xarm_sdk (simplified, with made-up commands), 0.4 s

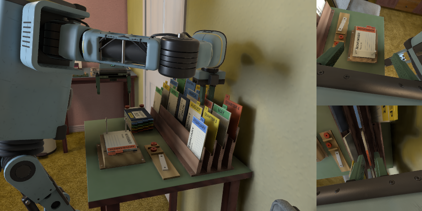R 486 -427 200, -2 3 -100, 91 -42 -3, 23. L 256 -144 225, -38 -64 -67, -86 51 0, 110. Base. Camera -246 -952 470, 64 70 -31, 74 -67 2
right.set_servo_cartesian([486.1, -427.2, 199.7, -178.1, -1.0, 65.0])
right.set_gripper_position(176)
left.set_servo_cartesian([255.8, -143.9, 225.2, 179.6, -48.2, -120.5])
left.set_gripper_position(850)
base.move(0.0, 0.0, 0.0)

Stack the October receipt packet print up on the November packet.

right.set_servo_cartesian([486.1, -427.3, 199.8, -178.1, -1.0, 65.0])
right.set_gripper_position(1)
left.set_servo_cartesian([255.8, -143.9, 225.2, 179.7, -48.2, -120.4])
base.move(0.1, 0.0, 0.0)
